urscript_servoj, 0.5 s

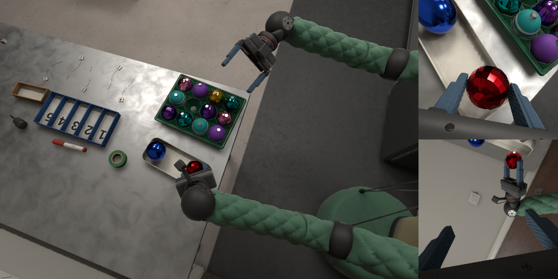R joints 39 24 -25 91 101 -58 91, 899 -75 229, 25 96 -12, -81 14 -57, 104. L joints 35 -4 12 90 23 -102 134, 924 213 75, 38 -48 -79, -73 -68 6, 59. Torso joints 740. Camera 761 349 904, 19 -28 -94, -90 -42 -5
servoj([0.6866, 0.4273, -0.4354, 1.5825, 1.7633, -1.0201, 1.5918]) # right
rq_move(14) # right
servoj([0.6058, -0.0640, 0.2031, 1.5697, 0.4060, -1.7879, 2.3403]) # left
rq_move(119) # left
set_torso([0.740])

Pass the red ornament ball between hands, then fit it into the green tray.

servoj([0.7511, 0.3732, -0.4912, 1.4892, 1.7231, -1.0560, 1.4839]) # right
rq_move(28) # right
servoj([0.6933, -0.1354, 0.3462, 1.5047, 0.6041, -1.8794, 2.4456]) # left
rq_move(125) # left
